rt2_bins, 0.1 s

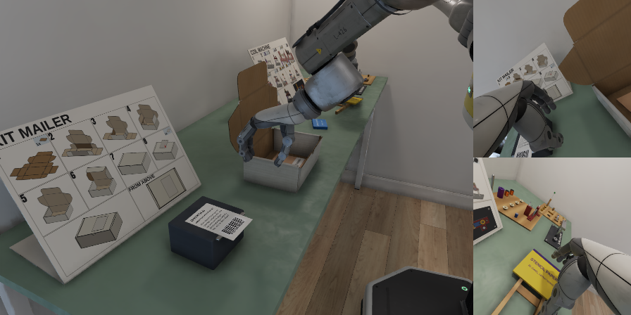R 467 -646 872, -1 -2 -100, -22 -98 2, 104, tips 9 -10 133, 25 112 135, 6 113 136, -12 113 131. L 582 295 934, 15 0 -99, -99 -4 -15, 48, tips 13 -18 134, 25 -83 135, 7 -83 135, -12 -84 131. Base. Camera 405 978 1282, 30 -84 -45, -94 -33 0

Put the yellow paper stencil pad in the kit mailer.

0 127 116 127 127 128 121 0 128 128 128 128 128 128 128 128 128 128 128 128 128 128 128 128 128 128 136 128 128 128 128 128 128 128 128 128 128 128 128 128 128 128
